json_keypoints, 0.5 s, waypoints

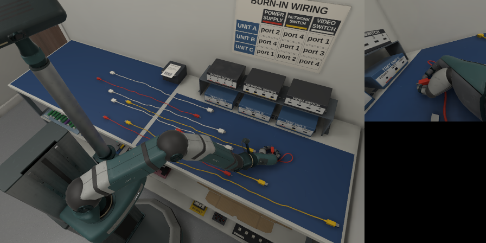R 540 607 871, 1 88 -47, 100 -1 0, 6, tips 16 32 123, 16 63 124, 6 43 70. Base. Camera 542 -31 1819, -38 49 -78, 85 51 -10
{"arm": {"points": [539.0, 501.2, 926.8, 527.0, 607.3, 870.6, 553.0, 607.0, 870.5], "thumb": [16.1, 32.1, 122.7], "index": [16.0, 63.2, 123.8], "middle": [6.1, 42.9, 69.6]}, "base": [0.0, 0.0, 0.000]}

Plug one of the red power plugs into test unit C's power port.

{"arm": {"points": [538.3, 485.9, 947.9, 522.4, 591.5, 890.3, 558.6, 590.7, 890.3], "thumb": [15.7, 24.4, 124.1], "index": [14.9, 68.2, 125.8], "middle": [6.2, 44.1, 76.3]}}
